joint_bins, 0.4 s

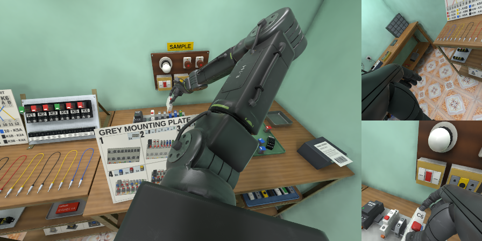R joints 40 129 -87 106 45 2 117, 278 -655 996, 51 22 -83, 40 -92 0, 26, tips 14 12 105, 14 63 105, 6 38 53, -8 36 47, -18 34 43. L joints 140 61 -123 114 87 -68 52, 506 257 1161, 0 0 -100, -100 0 0, 81, tips 13 10 103, 18 -89 104, 3 -90 105, -11 -90 102, -24 -88 86. Torso joints 731. Base. Head -75 43. Camera 73 -81 1407, 19 -71 -68, -97 -26 0

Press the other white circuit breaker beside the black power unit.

11 112 238 103 166 97 131 33 128 128 128 128 128 128 128 128 128 128 128 128 128 128 128 128 128 128 128 128 128 128 255 128 128 128 128 128 128 128 128 128 128 128 128 128 128 128 127 128 128 128 128 128
